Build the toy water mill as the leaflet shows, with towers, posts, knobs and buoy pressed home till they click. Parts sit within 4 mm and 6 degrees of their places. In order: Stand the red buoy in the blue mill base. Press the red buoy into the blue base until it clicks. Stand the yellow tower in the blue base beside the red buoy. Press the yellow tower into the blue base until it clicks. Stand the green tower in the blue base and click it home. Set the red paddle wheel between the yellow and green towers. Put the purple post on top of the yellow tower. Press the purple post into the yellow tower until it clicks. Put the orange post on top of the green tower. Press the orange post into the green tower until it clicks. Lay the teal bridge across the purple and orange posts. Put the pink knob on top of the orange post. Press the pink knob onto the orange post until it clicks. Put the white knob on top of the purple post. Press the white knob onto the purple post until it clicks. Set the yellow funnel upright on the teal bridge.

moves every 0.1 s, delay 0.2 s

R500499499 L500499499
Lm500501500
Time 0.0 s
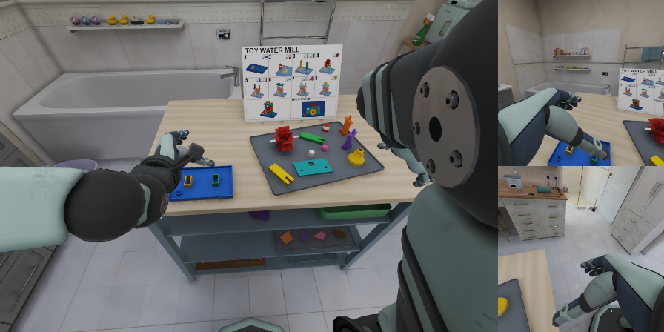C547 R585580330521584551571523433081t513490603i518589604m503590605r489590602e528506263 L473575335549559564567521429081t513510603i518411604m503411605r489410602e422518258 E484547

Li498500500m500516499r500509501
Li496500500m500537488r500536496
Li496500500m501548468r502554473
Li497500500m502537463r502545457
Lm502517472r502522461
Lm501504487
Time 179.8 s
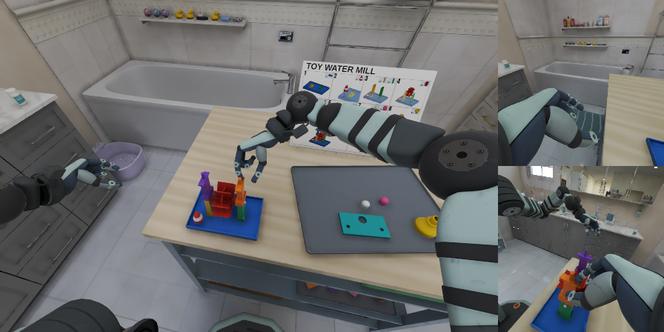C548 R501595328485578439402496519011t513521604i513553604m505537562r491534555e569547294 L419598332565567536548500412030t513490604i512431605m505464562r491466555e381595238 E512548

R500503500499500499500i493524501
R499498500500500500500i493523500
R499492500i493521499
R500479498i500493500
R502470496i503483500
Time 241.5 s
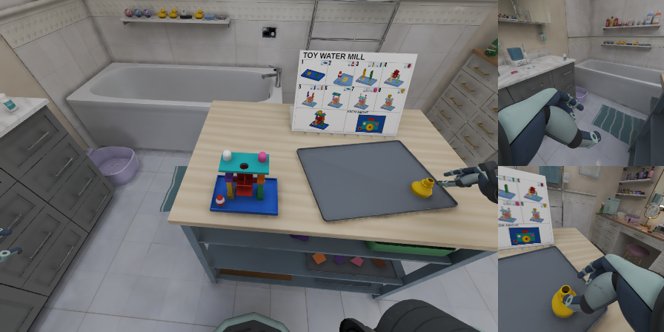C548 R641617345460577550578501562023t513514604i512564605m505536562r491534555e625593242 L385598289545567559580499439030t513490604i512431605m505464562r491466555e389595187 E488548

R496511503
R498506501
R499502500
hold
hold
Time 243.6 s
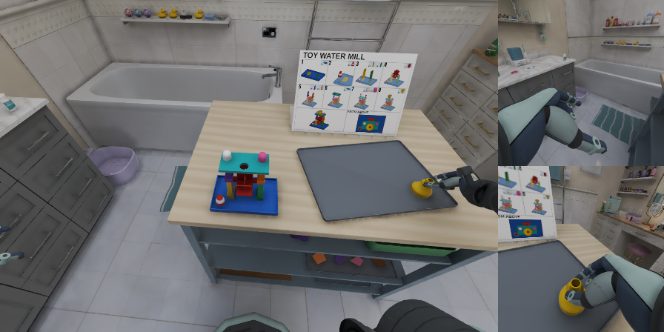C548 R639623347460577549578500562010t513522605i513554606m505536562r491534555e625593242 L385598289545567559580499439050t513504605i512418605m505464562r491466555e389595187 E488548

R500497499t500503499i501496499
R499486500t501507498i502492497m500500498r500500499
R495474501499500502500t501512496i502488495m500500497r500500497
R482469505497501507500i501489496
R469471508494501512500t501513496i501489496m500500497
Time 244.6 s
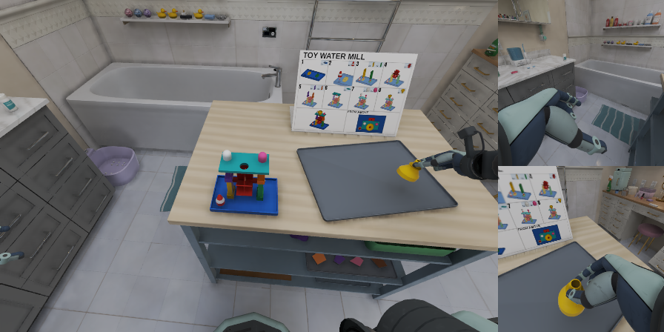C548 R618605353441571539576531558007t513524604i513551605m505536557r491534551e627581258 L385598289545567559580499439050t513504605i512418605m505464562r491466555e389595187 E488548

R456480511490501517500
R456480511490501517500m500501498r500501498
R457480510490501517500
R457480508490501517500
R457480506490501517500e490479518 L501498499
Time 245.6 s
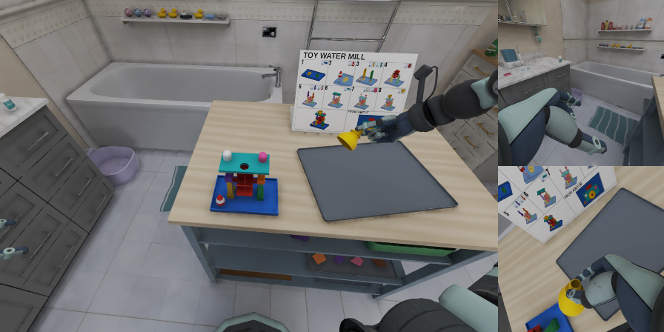C548 R571585360409535522540586533008t513524605i513551605m506538553r491536547e618558280 L392593293550564558575501434050t513504605i512418605m505464562r491466555e387593190 E488548

R455481495491501517500 L538470519508513497500
R455481493491501517500 L538469519508513497500
R455481491490501517500 L538469519508513497500
R454481489490501518500 L538468520508514497500
R454482488490501518500 L538469520508514497500
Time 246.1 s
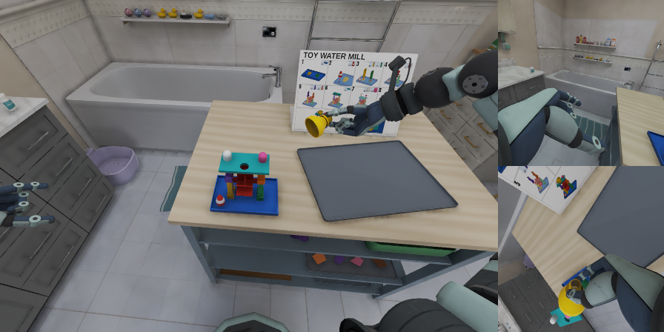C548 R547574358403509520512598515008t513524605i513551605m506538553r491536547e616555283 L412577303567554552557508418050t513504605i512418605m505464562r491466555e381585199 E488548

R454482486490501517500 L538469520508513497500
R454481484490501517500 L538469519508513497500
R453481482490501517500 L538469519509513496500
R453481481490501518500 L538470520508513497500
R453481480490502518500 L538469520508513497500
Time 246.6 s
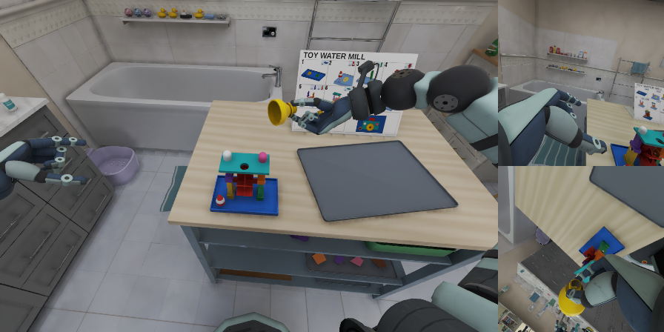C548 R522564350404483523482598496008t513524605i513551605m506538553r491536547e615558286 L432561314580543541536518409050t513504605i512418605m505464562r491466555e377572212 E488548

R453481481490502518500 L538469520508514497500
R453481481490501517500 L538469520508514497500
R453481481490501517500 L537470520508513497500
R456483482491501516500 L534472518507512497500
R460484483492501514500 L531476515506510497500
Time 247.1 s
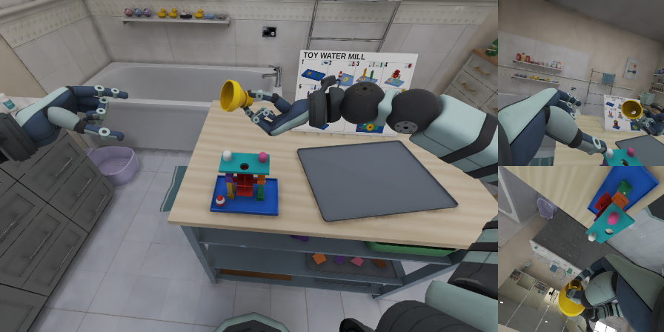C548 R497553340414460531453586480008t513524605i513551605m506538553r491536547e610558293 L452545325590535525514530406050t513504605i512418605m505464562r491466555e378557230 E488548

R469488486494501511500 L524481512505508497500
R479491490496500508500e486502514 L516486507504505498500
R490495494498500504500 L508492503
L503497500501501500500
hold
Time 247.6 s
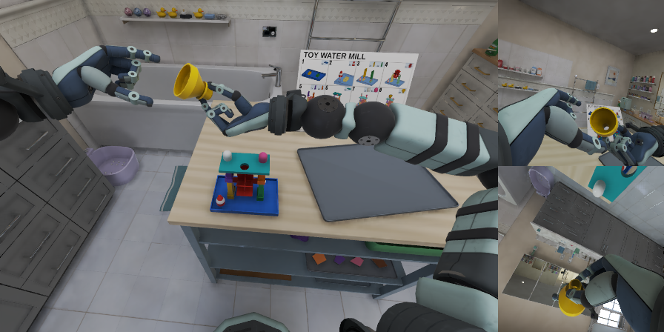C548 R483547335422449537438573472008t513524605i513551605m506538553r491536547e602557300 L463536330594530516504536407050t513504605i512418605m505464562r491466555e383550241 E488548

hold
hold
hold
L510501500500500499500
R500499499 L519502500500500498500
L522503501
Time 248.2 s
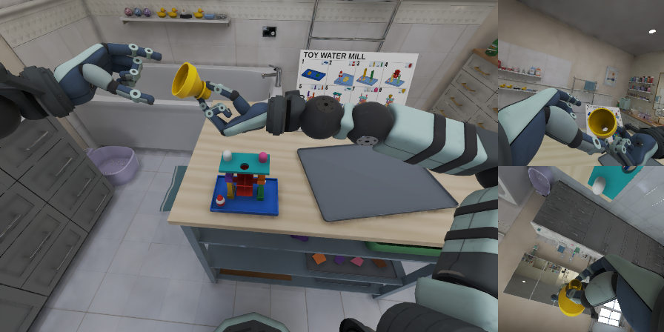C548 R483547335422449537438574472008t513524605i513551605m506538553r491536547e602557301 L465536331594530515503537407050t513504605i512418605m505464562r491466555e383550242 E488548

Rt502513497i502489497 L519503501500500499500
L516504501
L513504500
L507502500
L503500499
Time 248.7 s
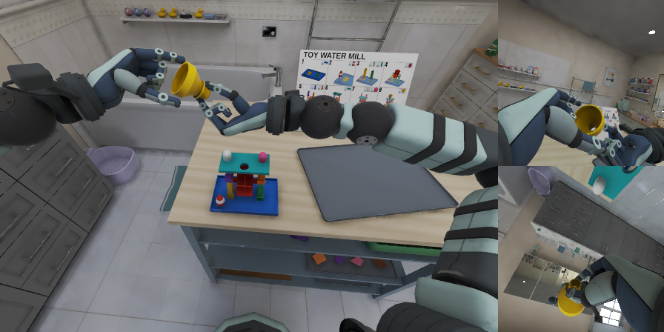C548 R483547335422449537438573472007t514525605i513552606m506538553r491536547e602557301 L474538332595528515504536407050t513504605i512418605m505464562r491466555e385548247 E488548

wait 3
Lt500499500i500503500
L501499499t500495500i500506500
hold
Lt500496500i500506500
Lt500496500i500506500
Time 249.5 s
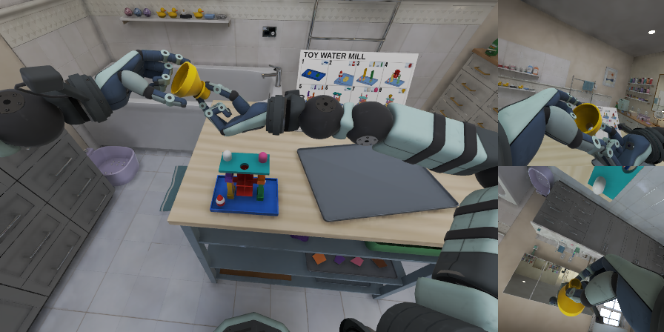C548 R483547335422449537438574472007t514525605i513552606m506538553r491536547e602557301 L475538332595528515504536407044t513500605i512423605m505464562r491466555e385548248 E488548

Rt500511497i501487496 Lt500496500i500506500
Li500506500
Lt500497500i500501500
Lt500497500
Lt500498500i500505500
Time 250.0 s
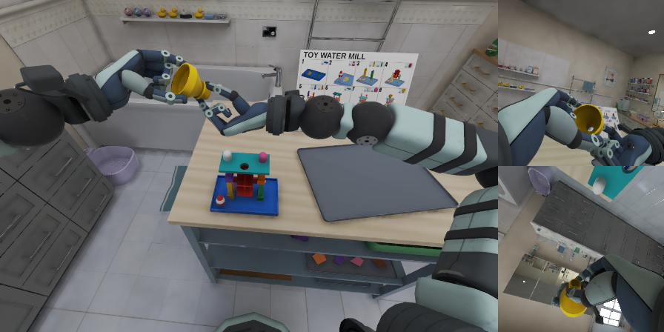C548 R483547335422449537438574472007t514525605i513552606m506538553r491536547e602557301 L475538332595528515504537407037t513496605i512429605m505464562r491466555e386548248 E488548

Lt500494500i501510500m500500498r500500498
Lt500491500i501514499m500500497
Rt501509497i502490497 Lt501490500r500500497
Rt500503499i500497499 Lt501488500i501513499m500500497
Rt500499500i500501500 Li501512499m500500497r500500498
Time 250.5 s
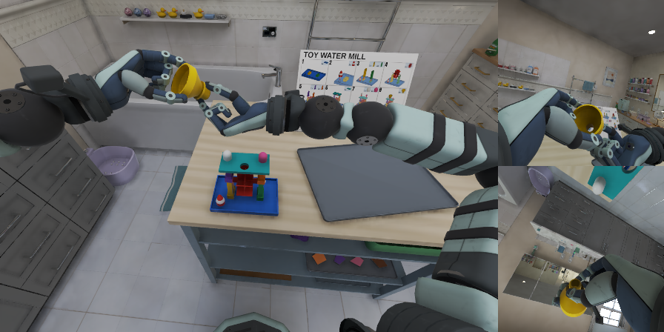C548 R483547335422449537438574472007t513525605i513552606m506538553r491536547e602557301 L475538332595528515504537407035t512495605i513431605m505464559r491466553e386548248 E488548

Lr500500498
Rt500499500 Lm500500497r500500498
Rt500499500i500501500
Rt501497500i500503500 Lm500500498r500499498
Rt500494500i499507499m500500502r500499502
Rt500493500i500508499m500498504r500498505 Lm500499498r500499498
Rt499496500i500505500m500498506r500498506
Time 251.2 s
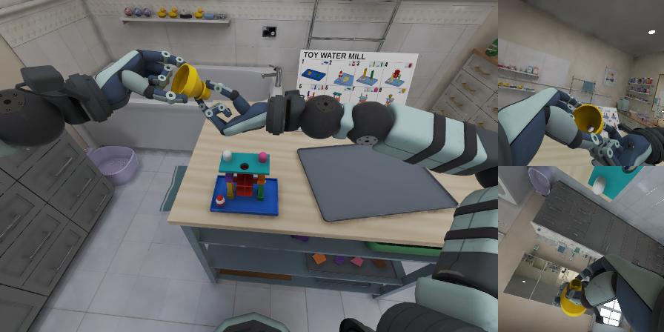C548 R483547335422449537438573472012t513522605i513556606m506538553r491536547e602557301 L475538332595528515504536407035t513495605i513431605m505463555r491465550e385548248 E488548

Rm500499506r500499505
Rm500501505r500500504 Lr500499499
R502501498
R510506494m500501502r500500502
R520513490501500500500
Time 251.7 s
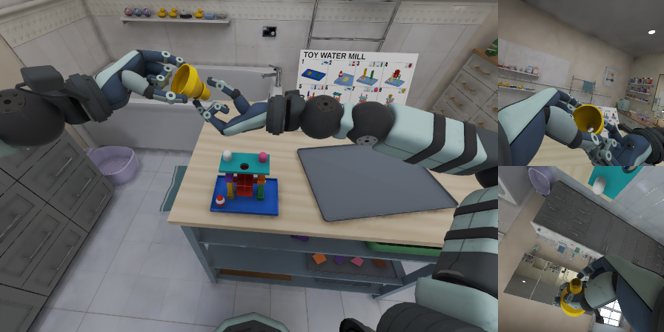C548 R483547335422449537438573472020t513517605i513562606m506536561r491534554e602557300 L475538332595528515504536407035t513495605i513431605m505462553r491464548e385548248 E488548

R530517488503500498500
R534519489506499494500 L502500499
R533517493510499490500 L505505499498498503500
R529514498512498488500 L509512500495497507500
R526511501513498487500 L513517501493496511500e509488509
